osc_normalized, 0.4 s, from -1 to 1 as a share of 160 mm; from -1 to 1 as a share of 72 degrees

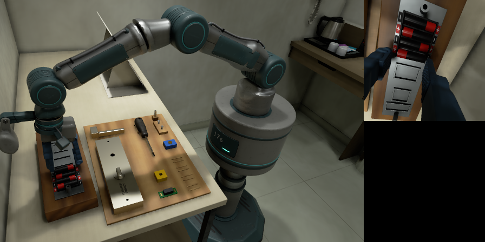R 784 -113 80, 10 -2 -99, 97 -20 10, 57. Base. Camera 881 483 658, -56 -58 -59, -77 63 11

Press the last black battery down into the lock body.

[-0.110, 0.033, 0.055, 0.000, 0.000, 0.000, -0.26, 0.000, 0.000, 0.000]
